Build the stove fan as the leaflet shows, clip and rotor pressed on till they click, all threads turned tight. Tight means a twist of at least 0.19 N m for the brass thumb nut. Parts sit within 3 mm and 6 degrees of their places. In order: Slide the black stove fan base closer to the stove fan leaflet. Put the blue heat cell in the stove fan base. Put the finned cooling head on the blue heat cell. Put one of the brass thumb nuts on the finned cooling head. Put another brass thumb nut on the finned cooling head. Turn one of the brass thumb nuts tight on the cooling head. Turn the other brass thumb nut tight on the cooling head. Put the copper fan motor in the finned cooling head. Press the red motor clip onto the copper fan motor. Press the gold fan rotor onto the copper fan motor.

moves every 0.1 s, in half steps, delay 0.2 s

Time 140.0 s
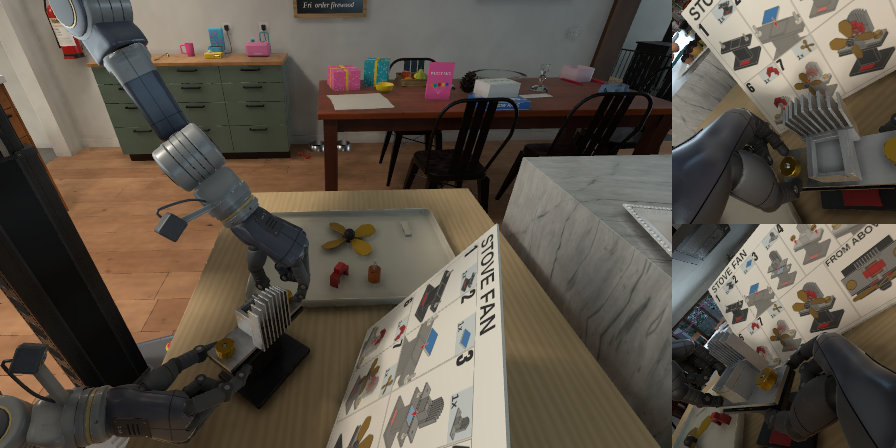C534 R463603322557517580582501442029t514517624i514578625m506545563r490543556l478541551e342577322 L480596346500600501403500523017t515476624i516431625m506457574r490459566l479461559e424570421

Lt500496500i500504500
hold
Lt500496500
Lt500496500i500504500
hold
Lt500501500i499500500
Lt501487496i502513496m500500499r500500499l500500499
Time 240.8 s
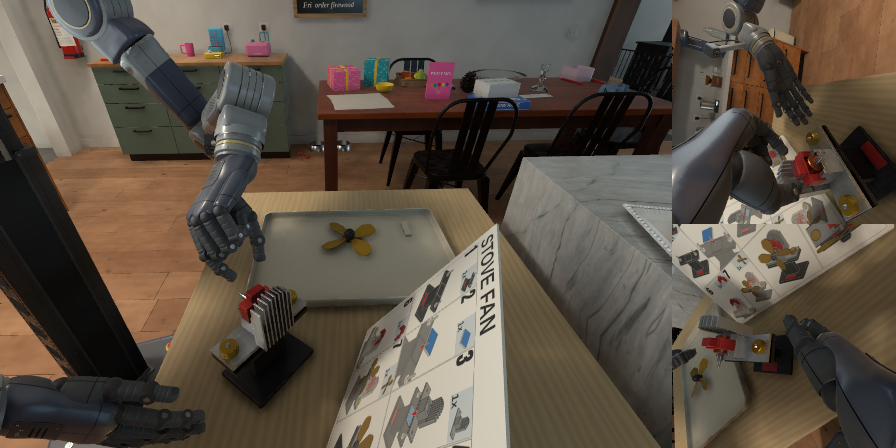C534 R442594317528529592574554460030t555604574i527643597m504654602r482645597l460623585e346578328 L468574342539587469561501579020t515478624i515429625m506456571r490459562l478460557e436564434

L548510584499472513500m500500502r500500502l501500501
L558520571500470515500
L559524563500468517500m500500501
L558524560500468517500r500501501
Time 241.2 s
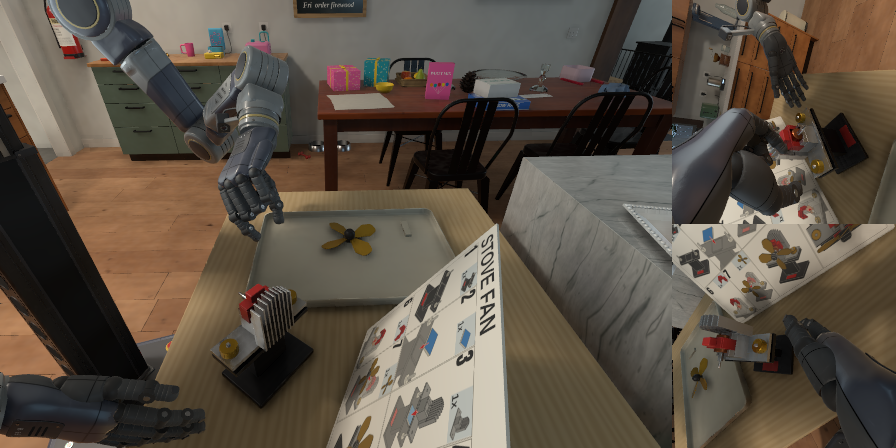C534 R442593318528529591574554460030t555604574i527643597m504654602r482645597l460623585e346578328 L477574362536590476545506589023t514479624i515426625m506456574r490459565l479461559e428568443

L551524560499470519500e499498519
L547524560500470522500
L545522559500470522500
L544522557500472522500
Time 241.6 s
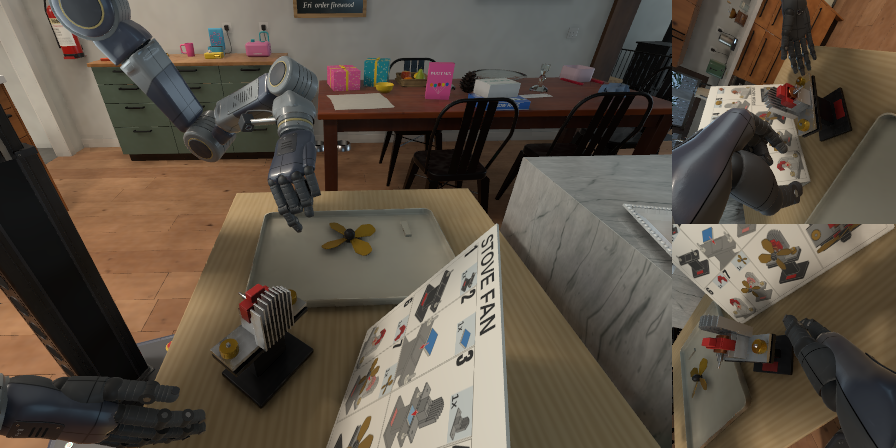C534 R442594318528529591574554460030t555604574i527643597m504654602r482645597l460623585e346578328 L489580376527595482521512597023t514479624i515426625m506457574r490460566l479461559e427569447

L538524554499474523500
L535524553498474525500
L532522554498474525500
L530522553498476525500
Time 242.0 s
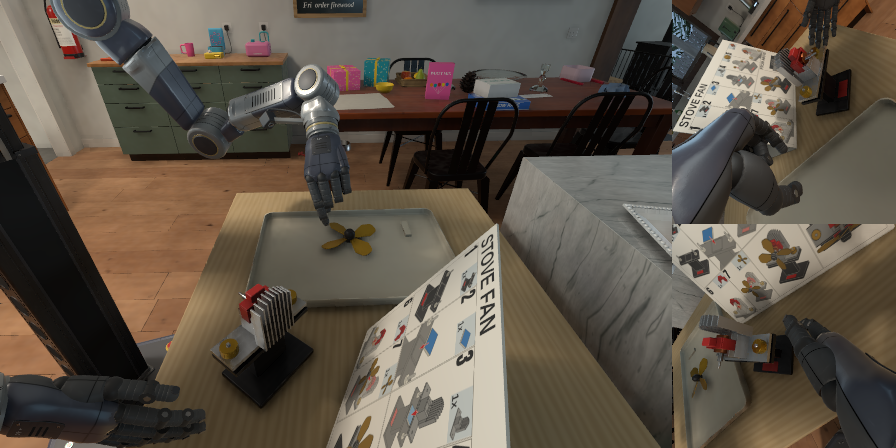C534 R442594318528529591574554460030t555604574i527643597m504654602r482645597l460623585e346578328 L497585387514598485500515599023t514479624i515426625m506457574r490460566l479461559e428568448

L526522552498476525500
L525522549499478528500
L523522548499478528500
L522522548498478527500
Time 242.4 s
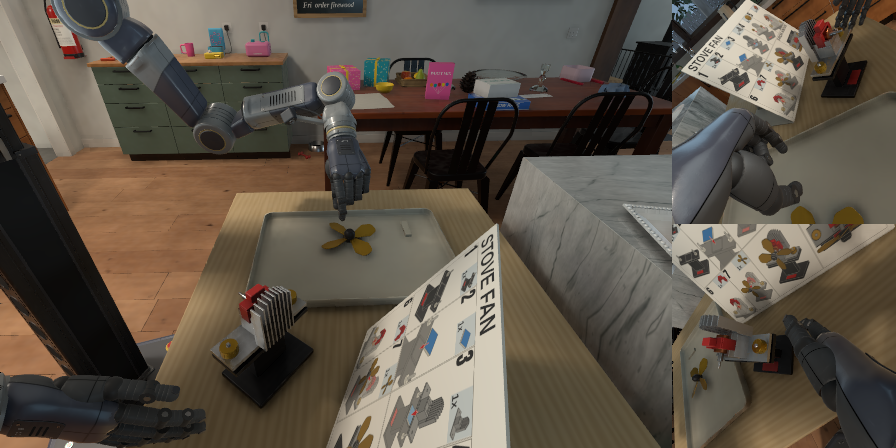C534 R442593318528529591574554460030t555604574i527643597m504654602r482645597l460623585e346578328 L503591400493599485476513596023t514479624i515426625m506457574r490460566l479461559e432565451

L519522549497480529500
L517522548497480529500
L517524548497480529500
L516528545498480527500
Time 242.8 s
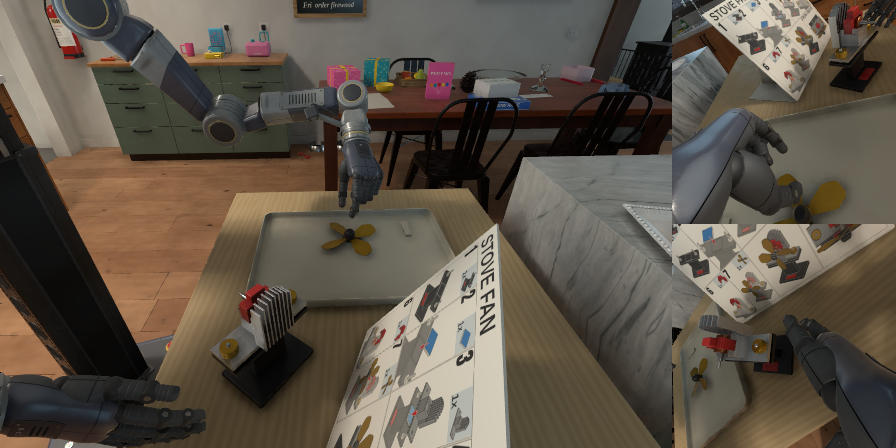C534 R442593318528529591574554460030t555604574i527643597m504654602r482645597l460623585e346578328 L508597411474594479458508591023t514479624i515426625m506457574r490460566l479461559e437560453

L516538539498484525500
L517548528498488521500
L514546512500492511500
L510540502
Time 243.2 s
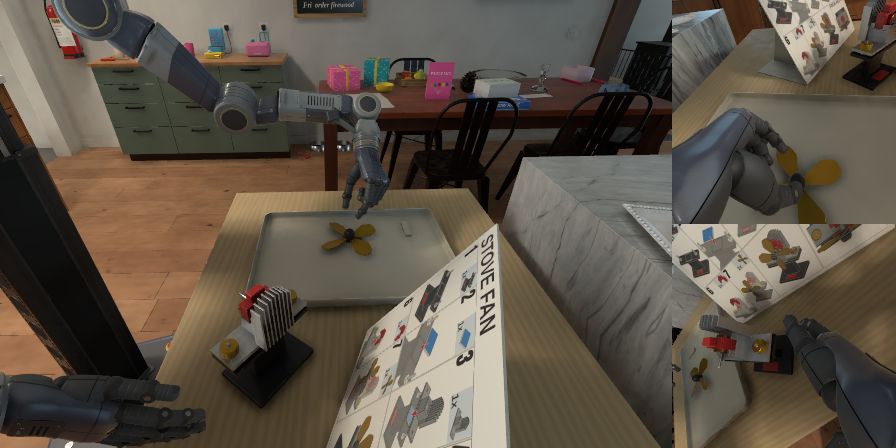C534 R442593318528529591574554460030t555604574i527643597m504654602r482645597l460623585e346578328 L511604419460588474447502585023t514479624i515426625m506457574r490460566l479461559e443555454

L503522499
hold
hold
hold
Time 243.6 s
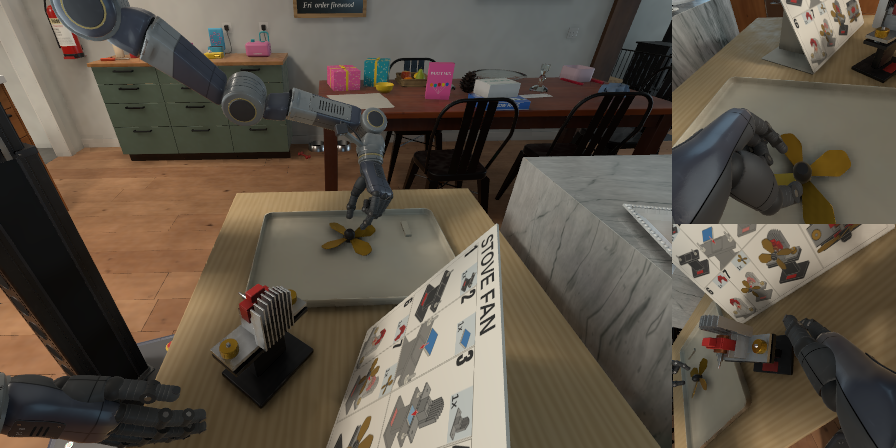C534 R442594318528529591574554460030t555604574i527643597m504654602r482645597l460623585e346578328 L513611420458587473445500584023t514479624i515426625m506457574r490460566l479461559e448549451

hold
L496500498
hold
L494498498
hold
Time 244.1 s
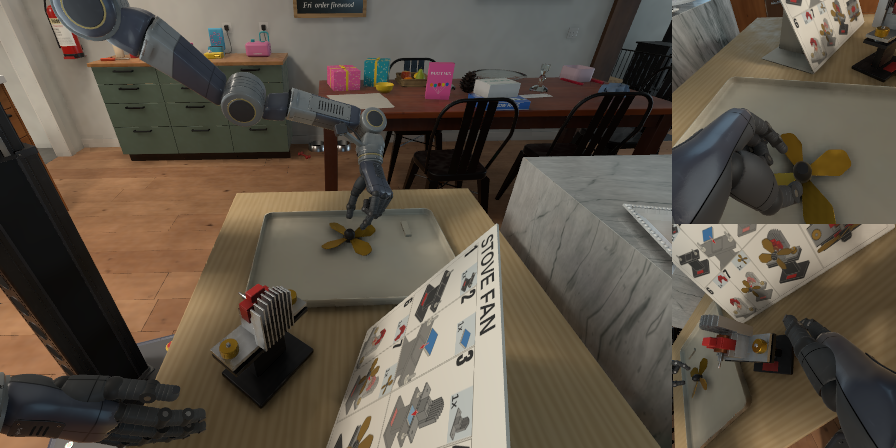C534 R442594318528529591574554460030t555604574i527643597m504654602r482645597l460623585e346578328 L513611420458587473445500584023t514479624i515426625m506457574r490460566l479461559e448549451

hold
hold
L493508497
L488518493500498500500
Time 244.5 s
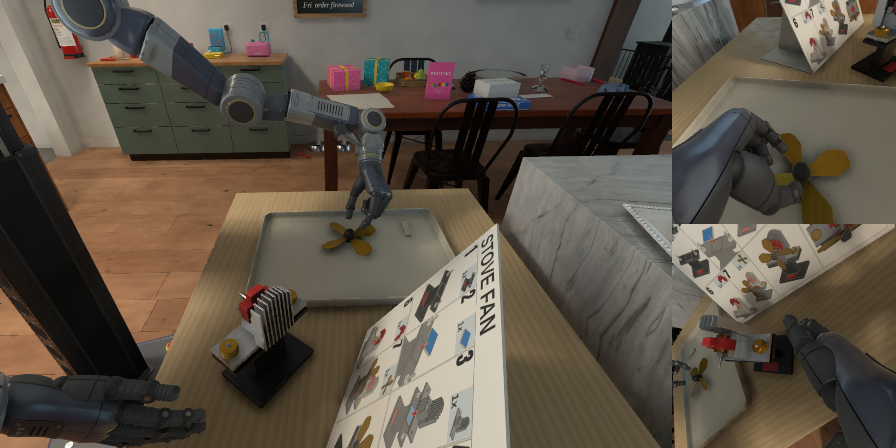C534 R442593318528529591574554460030t555604574i527643597m504654602r482645597l460623585e346578328 L512611420458587473445500584023t514479624i515426625m506457574r490460566l479461559e448550451

L486522492
L486522492t500497500i500505500
L486518492t500496500
L491512496498500499500i500506500
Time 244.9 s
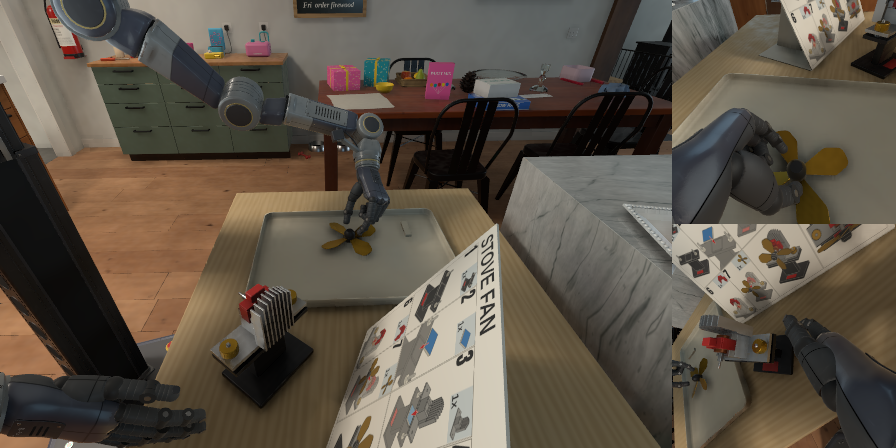C534 R442594318528529591574554460030t555604574i527643597m504654602r482645597l460623585e346578328 L511614419458587473445500583023t514479624i515426625m506457574r490460566l479461559e446552451

L494506498t500497501i500506500
Lt500497501i500506500
Lt500496500i500506500
Lt501494500i501506500
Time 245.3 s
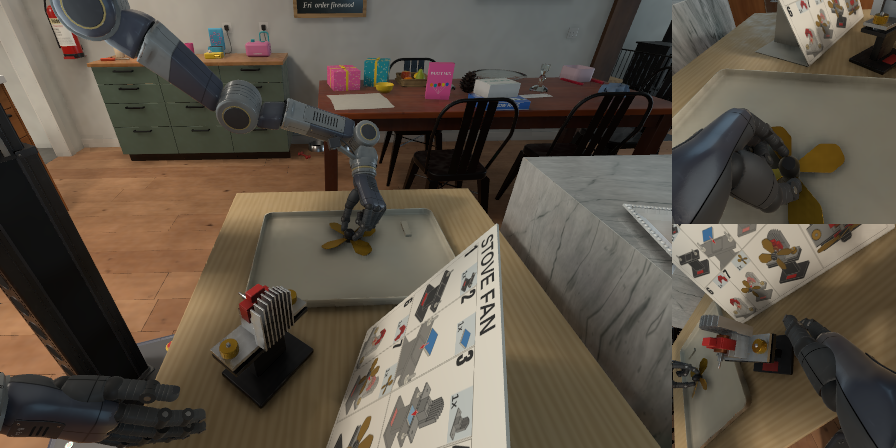C534 R442594318528529591574554460030t555604574i527643597m504654602r482645597l460623585e346578328 L509618417458586472445500583015t515475625i515433626m506457574r490460566l479461559e445553450

Lt501493498i501507498
Lt502482495i503517494m500500498r500499498l500500498
Lt503471489i505527488m500500497r500500497
Lt503468487i505530486m500500497r500500497l501500497
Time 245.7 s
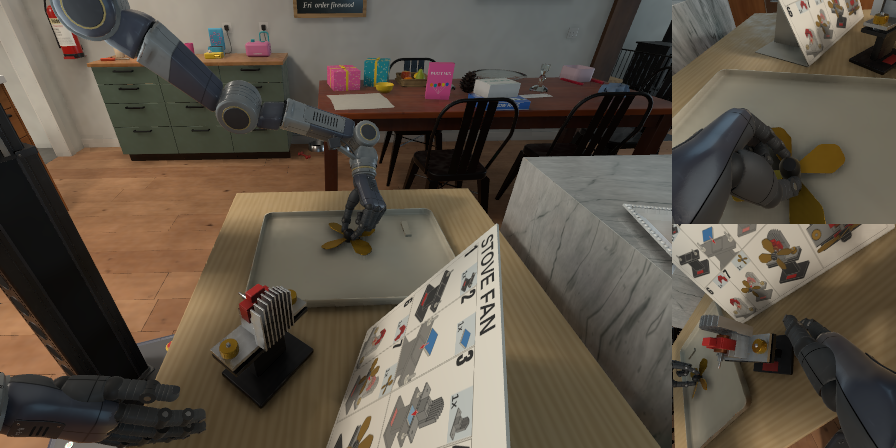C534 R442594318528529591574554460030t555604574i527643597m504654602r482645597l460623585e346578328 L509618417458587472445500583012t515473625i515436626m506456574r490460566l479461559e445553450

L497492501t503468487i506530486m500500497r500500497
L497486501t503469488m500500497r500500497l501499498
L496480498m500500497r500500497l500500498
L496474498m500500497r500500497l500500498
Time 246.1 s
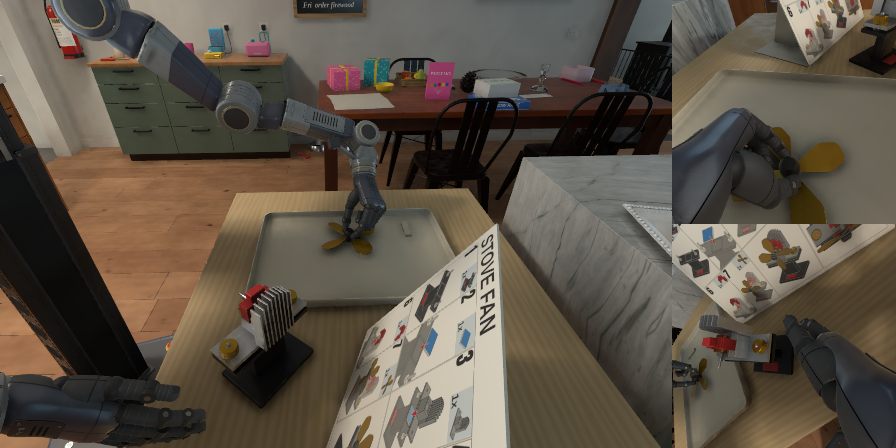C534 R442594318528529591574554460030t555604574i527643597m504654602r482645597l460623585e346578328 L509617417459587472445500583010t515471624i516437625m506456571r490460563l479461556e445554450

L497466501e497498512
L497462501m500500497r500499497l500499498e497498512
L496466500e496502509
L496472498m500500497l500499498e498502504
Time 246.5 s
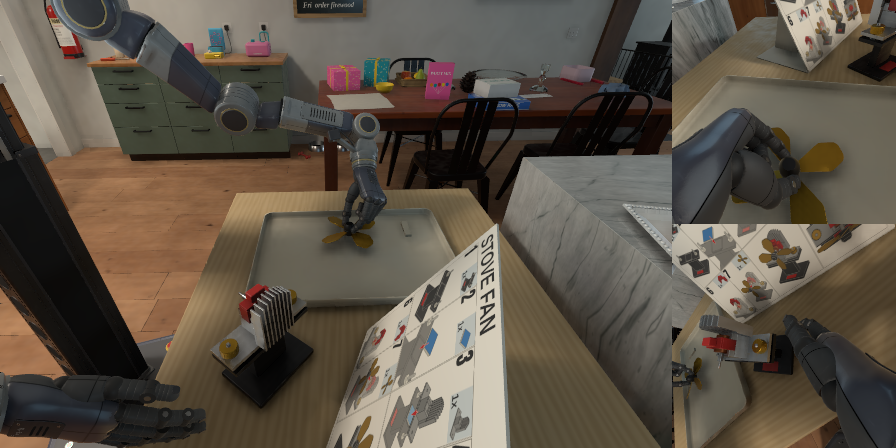C534 R442593318528529591574554460030t555604574i527643597m504654602r482645597l460623585e346578328 L509611418459587472444500583010t515472624i515437625m507456567r490460559l479460554e443555453

hold
L498494499m500499498r500499499l500499499
hold
hold
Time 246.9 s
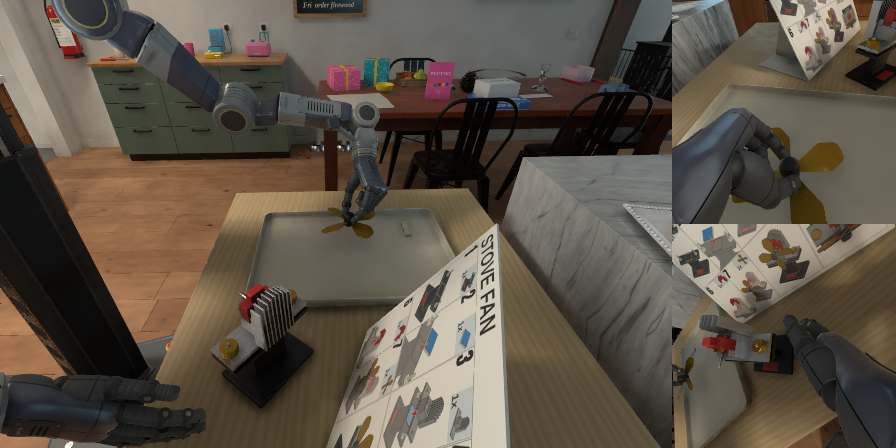C534 R442594318528529591574554460030t555604574i527643597m504654602r482645597l460623585e346578328 L509606417459587472444500583010t515472624i515437625m507455563r490459557l478459551e442555453

Lr499499499
Le504492510
Le504488521
Le505486524
Le506486522
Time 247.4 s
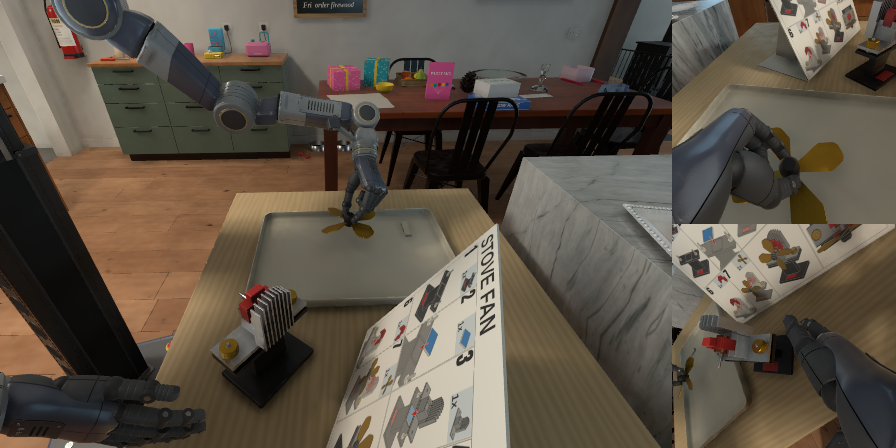C534 R442593318528529591574554460030t555604574i527643597m504654602r482645597l460623585e346578328 L509606417458587472445500583010t515472624i515437625m507455563r490458556l478458551e442554456

L498496499500500500500e507484520
Le507484520
Le507482520
Le507480520
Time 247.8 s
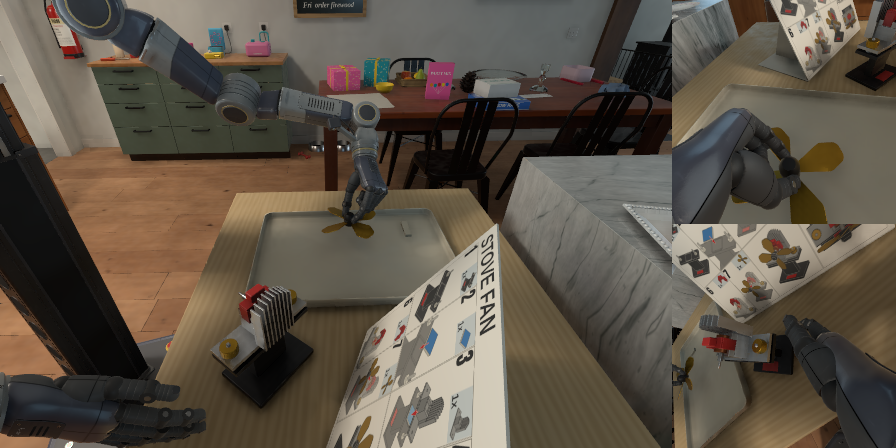C534 R442594318528529591574554460030t555604574i527643597m504654602r482645597l460623585e346578328 L509606417458586472445500583010t515472624i515437625m507455563r489458556l478458551e443552460

L496498500
Le505490509
hold
hold
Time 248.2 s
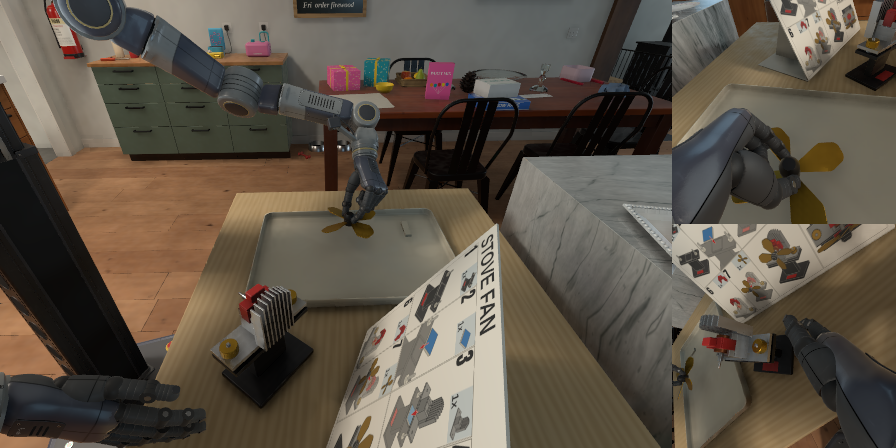C534 R442593318528529591574554460030t555604574i527643597m504654602r482645597l460623585e346578328 L509606417458586472445500583010t515472624i515437625m507455563r489458556l478458551e444548464

L493486491500504494500
L486474481502506486500
L478462474501508477500
L476454469501512470500
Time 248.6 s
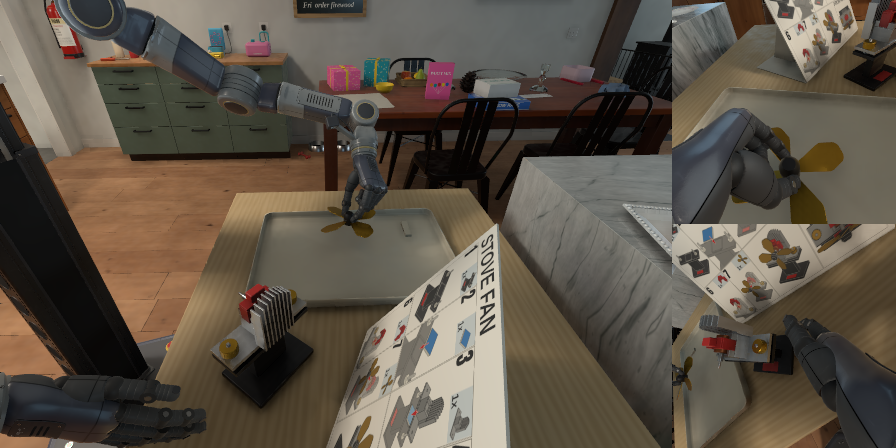C534 R442594318528529591574555460030t555604574i527643597m504654602r482645597l460623585e346578328 L508604416462589473447503585010t515472624i515437625m507455563r489458556l478458551e441549467

L475450466502514468500
L474448463502516468500
L472450463500516468500
L470454462500514468500
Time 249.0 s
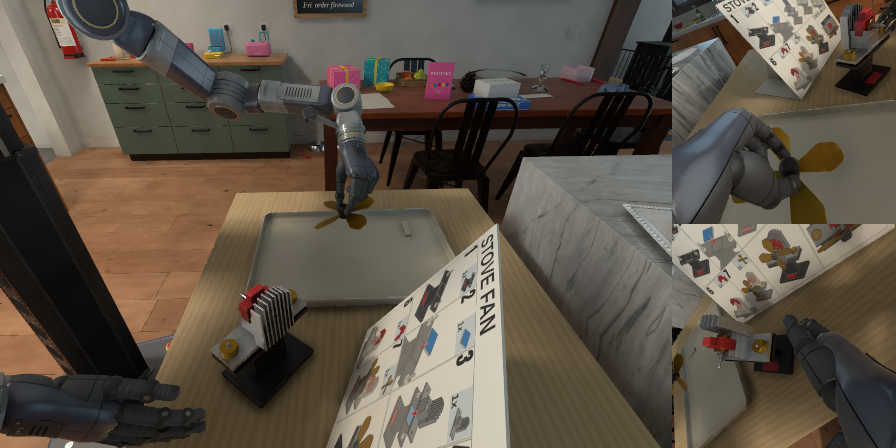C534 R442593318528529591574554460030t555604574i527643597m504654602r482645597l460623585e346578328 L504595409479595477456512589010t515472624i515437625m507455563r489458556l478458551e435553471

L469456464500514468500e477510510
L468460463502516468500
L468462463502516468500
L466466462500518468500
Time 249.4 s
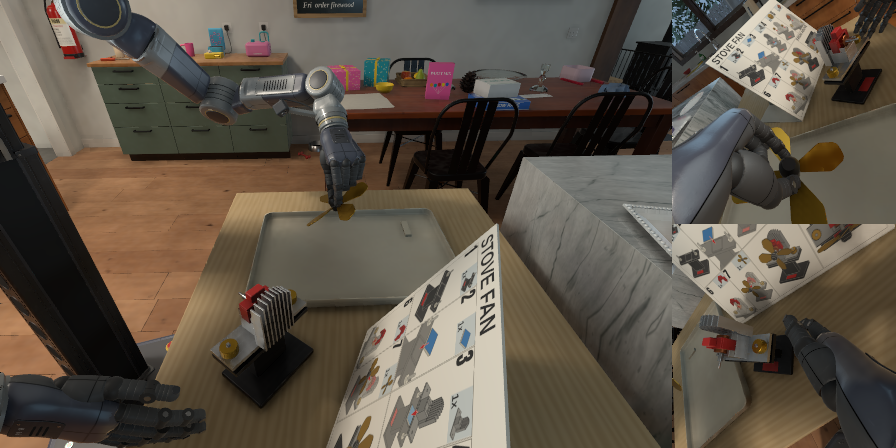C534 R442593318528529591574554460030t555604574i527643597m504654602r482645597l460623585e346578328 L499585401501598479471520593010t515472624i515437625m507455563r489458556l478458551e429556473

L463470463500518468500
L461474463500518468500
L459478462500518468500e479514498
L458482461502518468500
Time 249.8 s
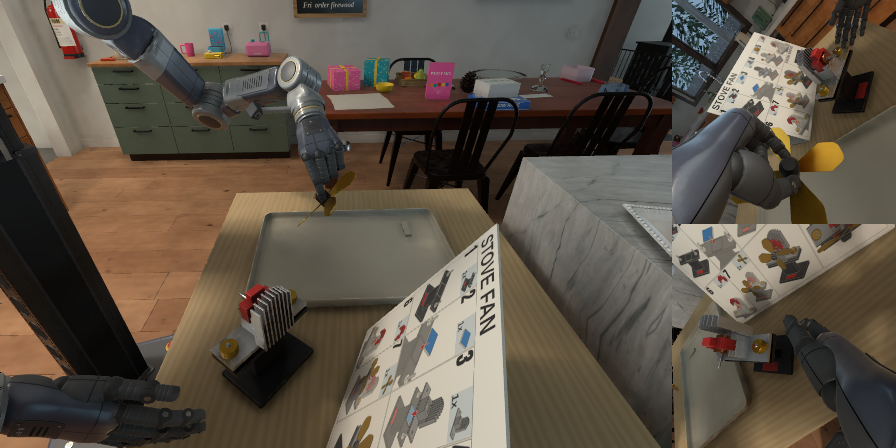C534 R442594318528529591574554460030t555604574i527643597m504654602r482645597l460623585e346578328 L492577391526594478492525597010t515472624i515437625m507455563r489458556l478458551e422560473

L456486460501518470500
L456490460501518470500
L453494461501520470500
L449498462501520470500
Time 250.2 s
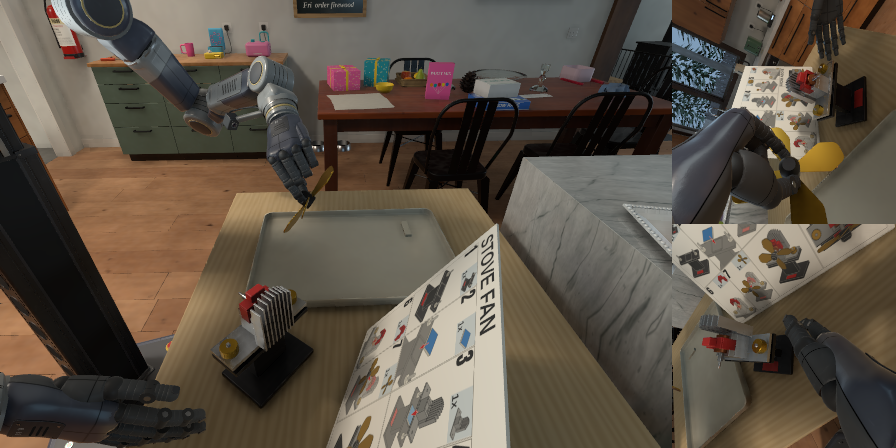C534 R442593318528529591574554460030t555604574i527643597m504654602r482645597l460623585e346578328 L484574383542587475509523597010t515472624i515437625m507455563r489458556l478458551e418563472

L447504459501522470500
L446510458501522470500e469514492
L443514460501522470500
L441518459502522473500
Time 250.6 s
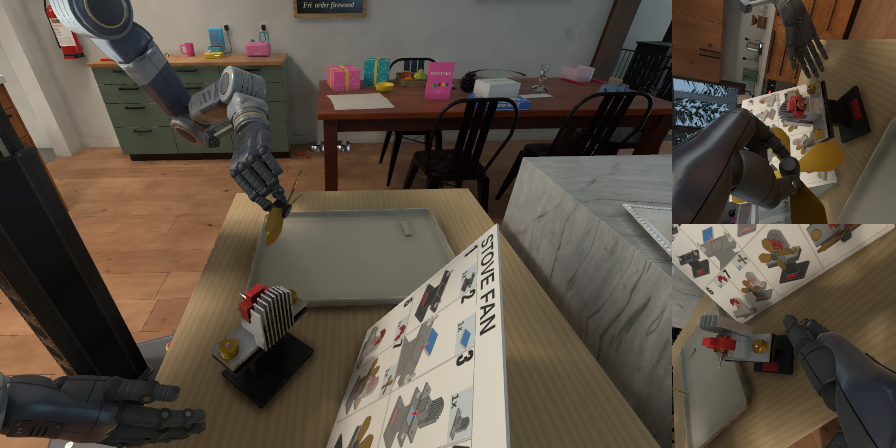C534 R442593318528529591574554460030t555604574i527643597m504654602r482645597l460623585e346578328 L474574374557576468529518594010t515472624i515437625m507455563r489458556l478458551e411567469

L437524457502522473500
L436528457502524473500
L439536454502524473500
L447542450503524476500
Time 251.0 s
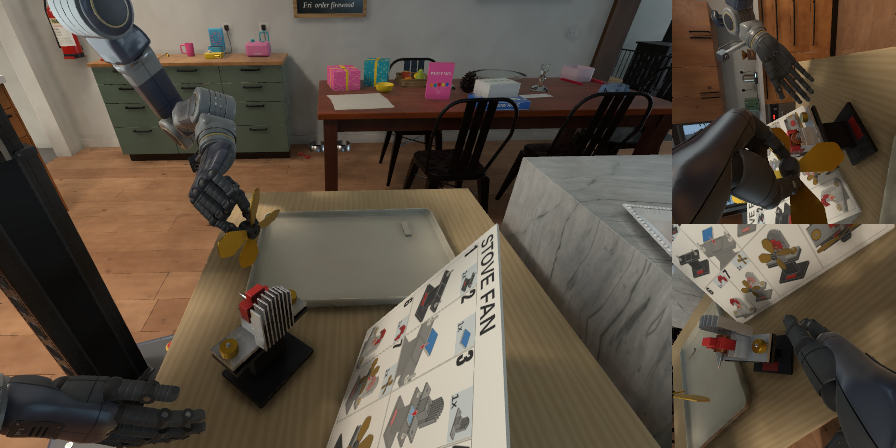C534 R442594318528529591574554460030t555604574i527643597m504654602r482645597l460623585e346578328 L460579362567561457550506587010t515472624i515437625m507455563r489458556l478458551e403569469

L475540445504518480500e512512470
L507534440501512487500e511522446
L522524451500508494500e510520448
L524514469
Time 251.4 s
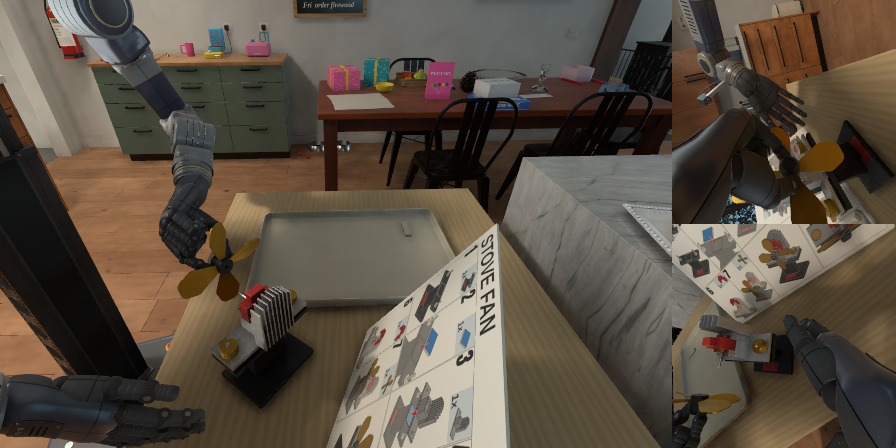C534 R442593318528529591574554460030t555604574i527643597m504654602r482645597l460623585e346578328 L454586351569552450561496579010t515472624i515437625m507455563r489458556l478458551e404570467

L514504486
hold
hold
hold
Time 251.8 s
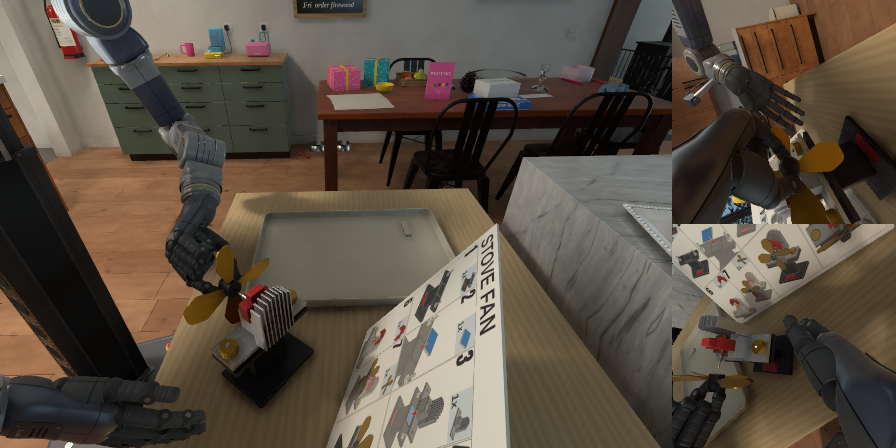C534 R442594318528529591574554460030t555604574i527643597m504654602r482645597l460623585e346578328 L458589345569551448563494578010t515472624i515437625m507455563r489458556l478458551e407573458

hold
hold
L499500502
hold
L499500502
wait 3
R519502512500494500500
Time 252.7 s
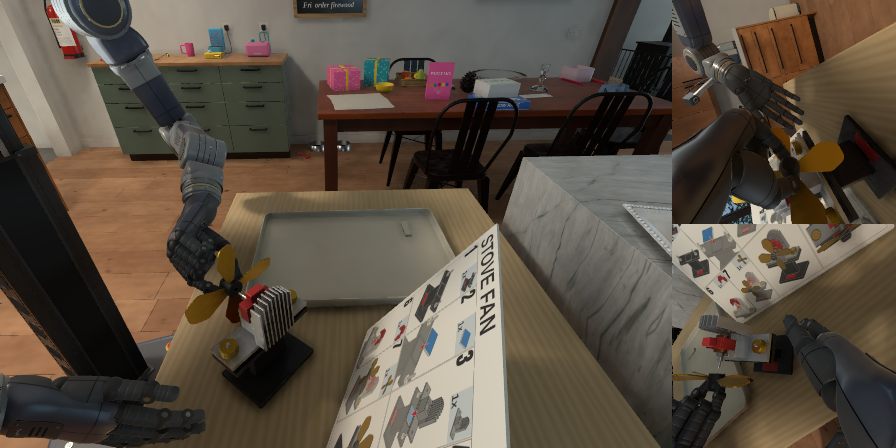C534 R442594318528529591574554460030t555604574i527643597m504654602r482645597l460623585e346578328 L458589345569551448562494578010t515472624i515437625m507455563r489458556l478458551e407573458

R541506525500486500500 L500498500498498499500
R561508536500480500500 L501498498
R575510544498474499500 L501500498
R581510546498470499500e577462428 L499500497
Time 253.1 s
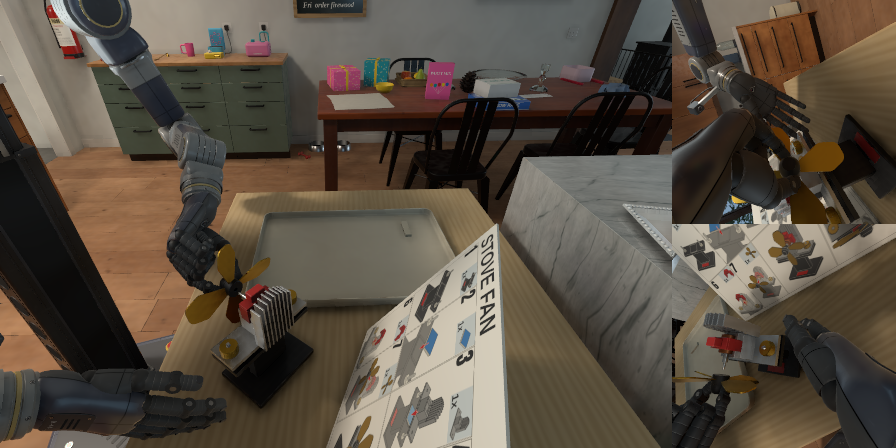C534 R448595321522529593576555466030t555604574i527643597m504654602r482645597l460623585e348577324 L459589345570550449562495578010t515472624i515437625m507455563r489458556l478458551e406573458

R581512544500468500500 L498498499499500497500
R571512538500466500500
R560508533498466499500 L497498501
R550506531498472499500
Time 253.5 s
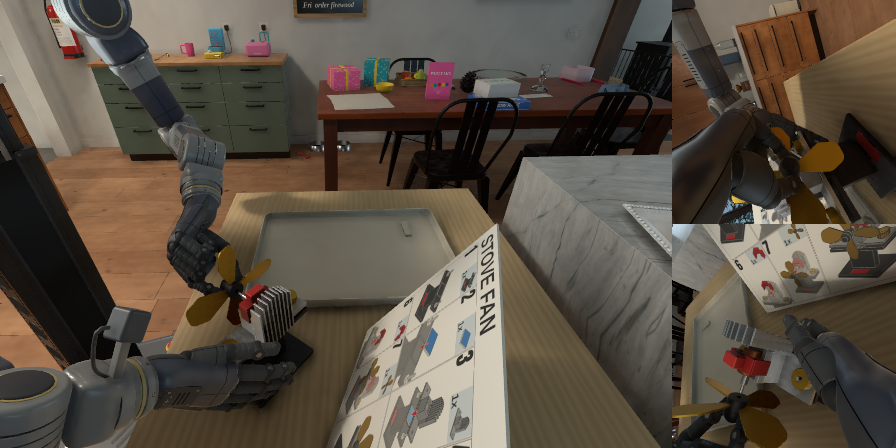C534 R466598332494528596583555489030t555604574i527643597m504654602r482645597l460623585e372565308 L459589344570549449562494579010t515472624i515437625m507455563r489458556l478458551e406574457

R540506534498476499500
R526506537498484499500
R516502535500494500500
R507502520
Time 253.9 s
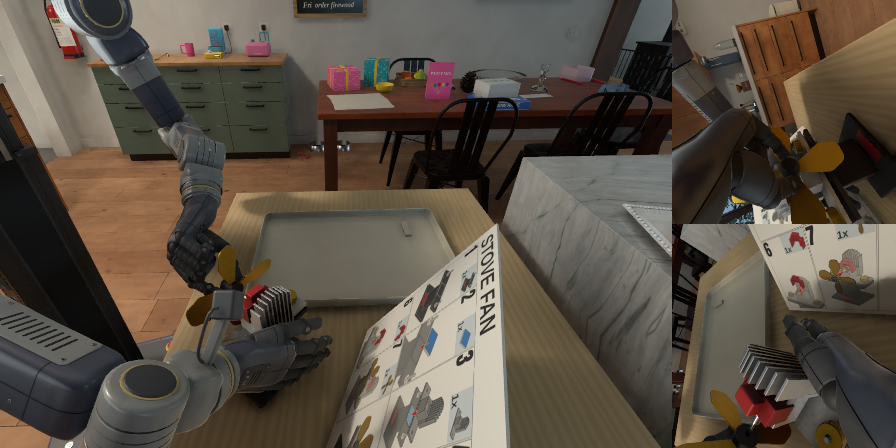C534 R475600339476529593584554504030t555604574i527643597m504654602r482645597l460623585e391553309 L459589344570549448562494579010t515472624i515437625m507455563r489458556l478458551e406574457

R500500506t499500500
hold
Rt499501500
Rt502500500
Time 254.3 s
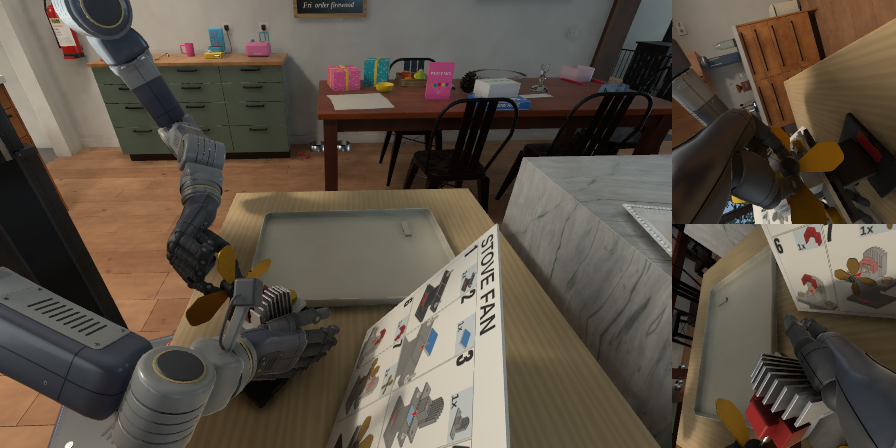C534 R477600342476529593584554505029t555604574i527643597m504654602r482645597l460623585e393552310 L459589344570549448562494579010t515472624i515437625m507455563r489458556l478458551e406574457

Rt501500500 L499500502
L500500500500502500500
Rt501499500 L501500498
Rt500500501 L503498497
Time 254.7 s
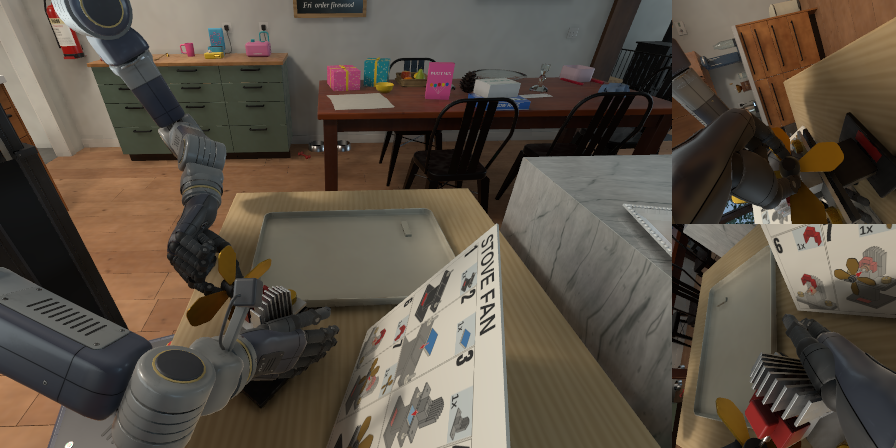C534 R477600342476529593584555505029t556604574i527643597m504654602r482645597l460623585e393552310 L459590344570549448562495578010t515472624i515437625m507455563r489458556l478458551e406574457

L506498496
L503500497
L503500497
Rt499501500 L504498495
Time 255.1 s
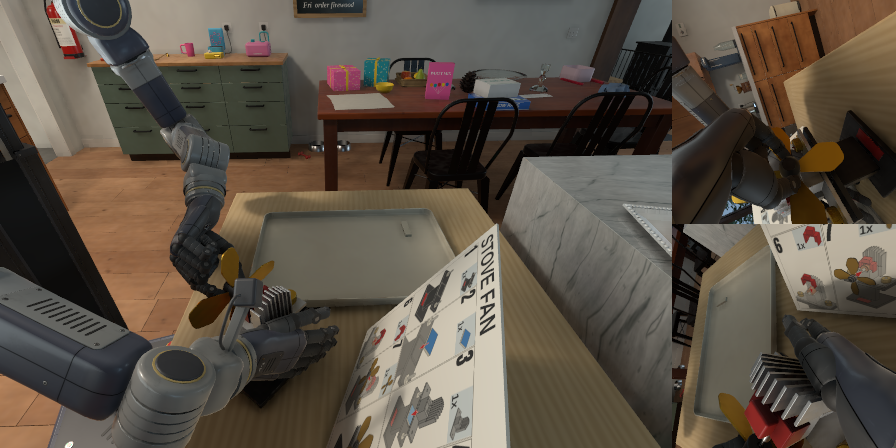C534 R477600342476529593584555505030t556603575i527643597m504654602r482645597l460623585e393552310 L461590343570550448562494578010t515472624i515437625m507455563r489458556l478458551e408573456

L503498497
L501498498
hold
Rt500500499
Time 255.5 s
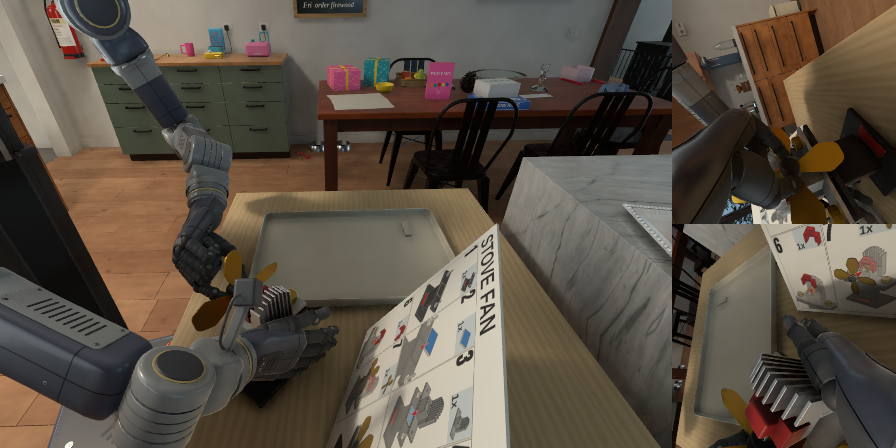C534 R477600342476529593584555505030t556604575i527643597m504654602r482645597l460623585e393552310 L462590342570550448562494578010t515472624i515437625m507455563r489458556l478458551e409573455

Rt499501499
hold
Rt499500500
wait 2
Rt499500500
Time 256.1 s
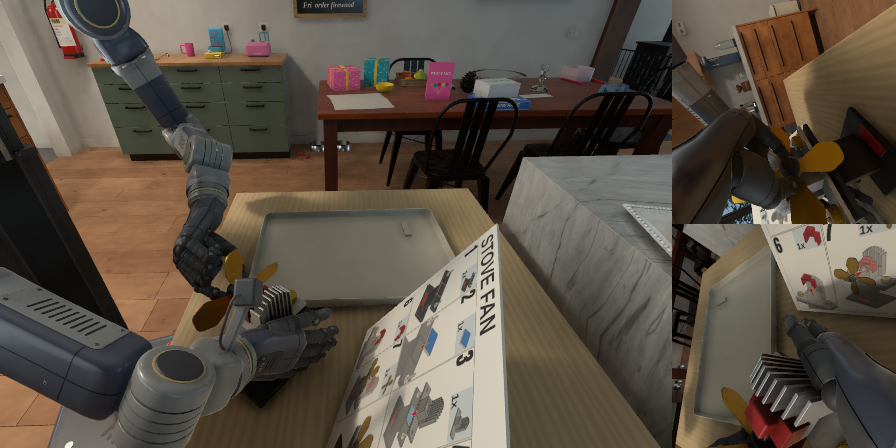C534 R477600342476529593584555505029t555604574i527643597m504654602r482645597l460623585e393552310 L462590342570549448562494578010t515472624i515437625m507455563r489458556l478458551e409573455

hold
Rt500500501
hold
Rt499500500
R494498504498494499500t501500500 Lt504462482i508537480r500499500
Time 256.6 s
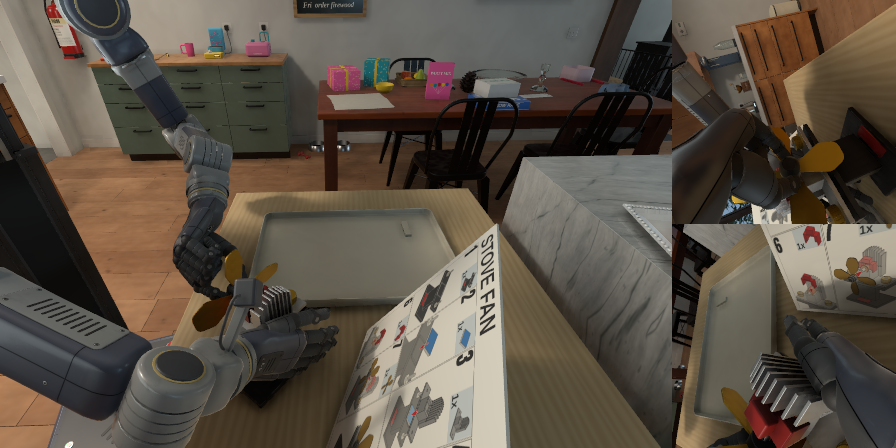C534 R477600342476529593584555505029t555604574i527643597m504654602r482645597l460623585e393552310 L462590342570549448562494578010t515472624i515437625m507455563r489458556l478458551e409573455

R489498506498484499500t501500500 Lt504460481i508539479
R485498509500484500500t501500500 L501498498i508539478
R487498512 L504498495
R487498512 L506498496
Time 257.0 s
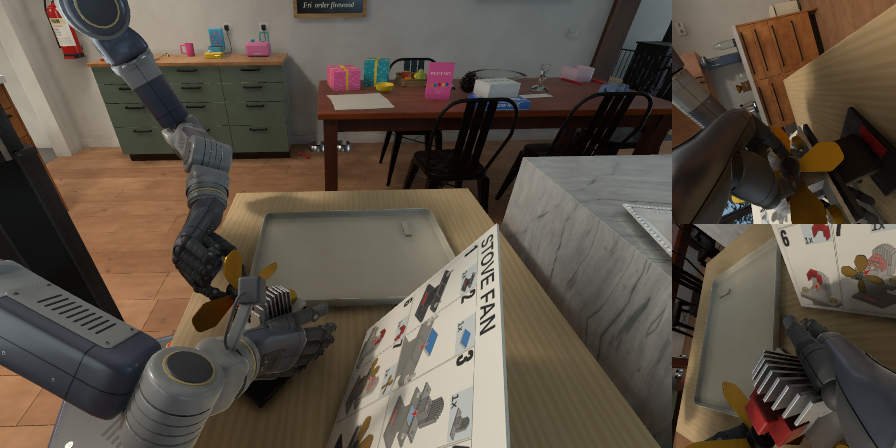C534 R475600342468529590583555512030t556604575i527643597m504654602r482645597l460623585e397548311 L462590342569550448562494578010t515471624i515437625m507455563r490457556l478458551e410573455

R486500514499500497500 L509500493
R487502516 L515500491t504460480
R488504519t502499500 L516500492
R487506521 L518500492
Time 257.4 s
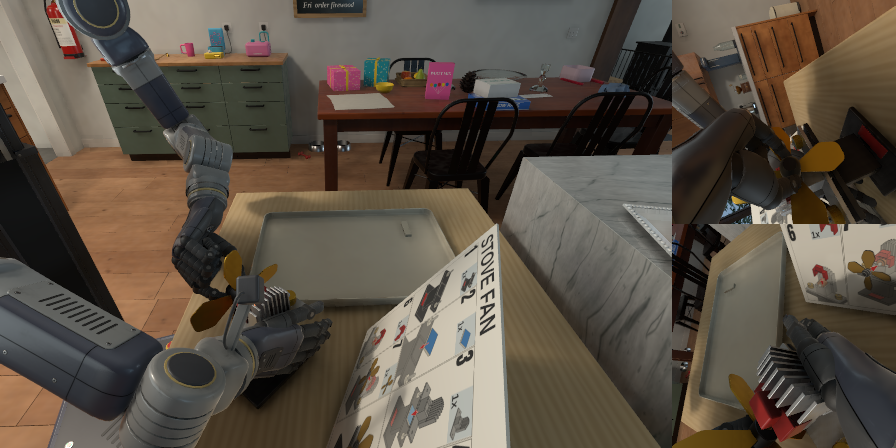C534 R473599342466527590582555514029t555604574i527643597m504654602r482645597l460623585e397548311 L462589341569550448563494577010t516473624i516439625m507455563r490457556l478458551e411573455

L521500491
R489508521
L521502491t504457480i506536480
R489512521
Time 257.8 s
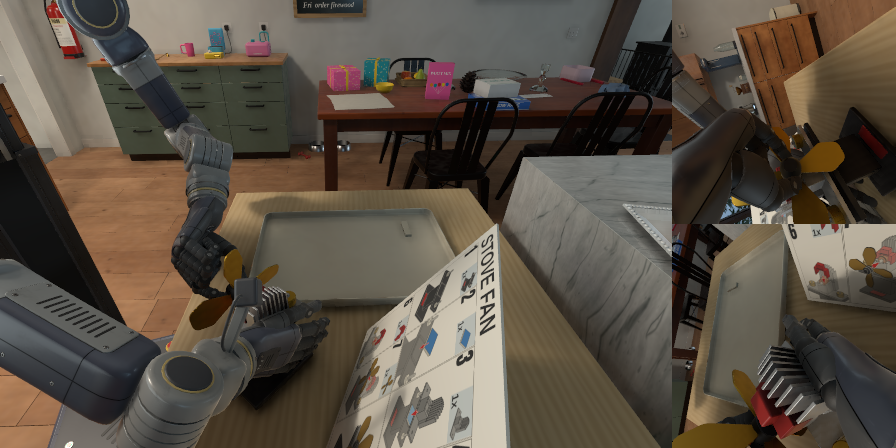C534 R473598342466525590582555516029t555604574i527643597m504654602r482645597l460623585e397548311 L462589341568551448563494577011t517474624i517440624m507455563r490457556l478458551e411573454

hold
hold
hold
hold
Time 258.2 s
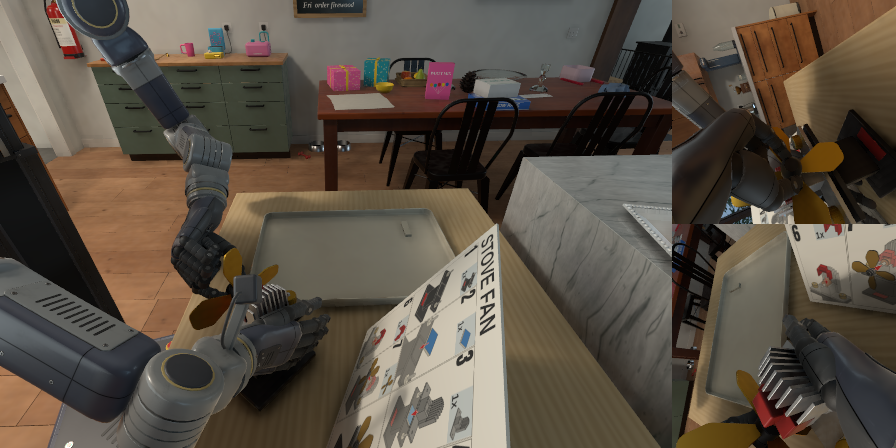C534 R473597342465525590582555516029t555604574i527643597m504654602r482645597l460623585e397548311 L462589341569550448563494577011t517474624i517440624m507455563r490457556l478458551e411573454

R494520515490504498500 L514504497
R498520510 L511504500
R504518506t501500500 L505504504
R507514503 L499502508e491504501
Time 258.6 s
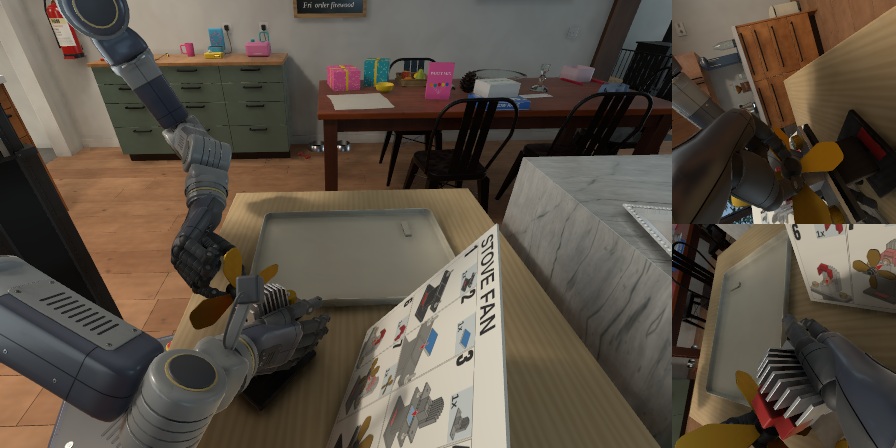C534 R473598342465526590582555516030t557603574i527643597m504654602r482645597l460623585e398547311 L462589341569550448563494578011t517473624i517440624m507455563r490457556l478458551e410573454

R511510500t499501500 L495500507
R510502497t499500500 L494498504
R507498494t499501500 L492498503
R504496495t497501500 Lt505460481i507538478
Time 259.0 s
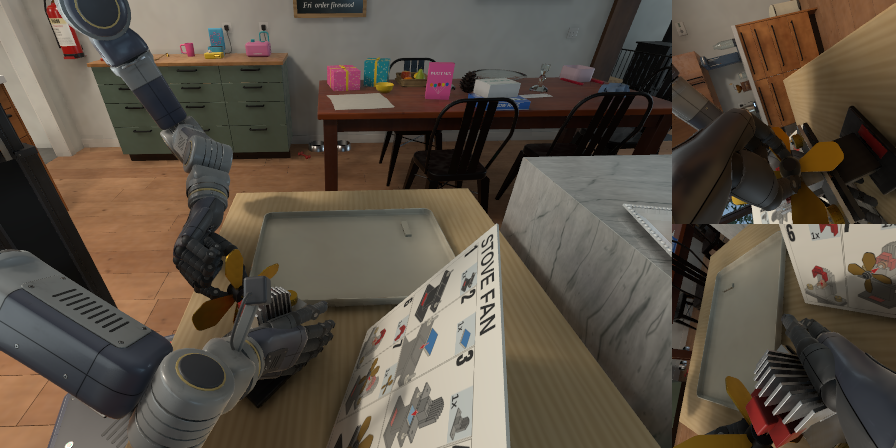C534 R475600342466528590582555514030t557603574i527643597m504654602r482645597l460623585e400545312 L462589342570549448562494578010t516472624i516438625m507455563r490457556l478458551e409574454

Rt496501500
R496496498t499500500
Rt501500500
hold
